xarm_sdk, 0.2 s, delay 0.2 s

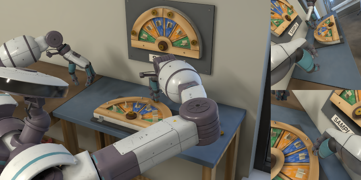R 811 210 917, 1 2 -100, 49 87 3, 0, tips 18 51 152, 34 64 154, 9 76 154. L 600 525 949, 1 1 -100, -74 68 0, 32, tips 22 -32 154, 34 -84 155, 9 -84 155. Camera -110 -924 1755, 51 72 -48, 80 -60 -5
right.set_servo_cartesian([811.2, 210.0, 917.5, 178.5, -0.1, 150.4])
right.set_gripper_position(0)
right.move_thumb(18.0, 50.9, 152.4)
right.move_index(33.6, 64.0, 154.3)
right.move_middle(9.0, 76.1, 154.2)
left.set_servo_cartesian([600.1, 524.8, 949.3, -179.9, 0.6, -132.7])
left.set_gripper_position(229)
left.move_thumb(21.7, -32.0, 153.6)
left.move_index(33.6, -84.4, 154.5)
left.move_middle(9.1, -84.5, 154.8)

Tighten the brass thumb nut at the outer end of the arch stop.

right.set_servo_cartesian([811.8, 209.1, 914.2, 179.0, -0.2, 131.1])
right.move_thumb(24.8, 77.1, 141.1)
right.move_index(30.2, 50.9, 148.4)
right.move_middle(8.1, 62.3, 148.2)
left.set_servo_cartesian([601.1, 524.7, 948.7, -179.9, 0.5, -132.7])
left.set_gripper_position(230)
left.move_thumb(21.8, -31.7, 153.7)
left.move_index(33.6, -83.8, 155.2)
